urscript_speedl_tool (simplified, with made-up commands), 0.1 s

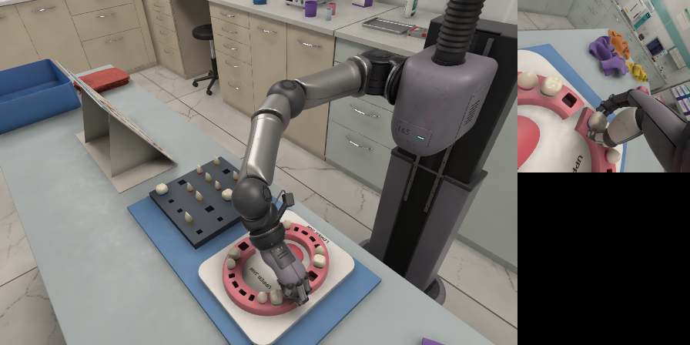R 34 586 355, 0 100 0, 59 0 -81, 29, tips 12 18 105, 20 59 105, 5 59 105, -9 37 47. Base. Camera 645, -3 64 77, 100 5 0

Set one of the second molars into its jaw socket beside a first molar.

speedl(in_tool([0.001, -0.012, -0.071, 0.00, 0.01, 0.04]), a=5)
rq_move(137)
set_thumb([0.000, -0.022, 0.000])
set_index([0.000, 0.028, 0.000])
set_middle([0.000, 0.024, -0.001])
set_ring([0.000, -0.005, 0.020])
set_base([0.000, 0.000, 0.00])
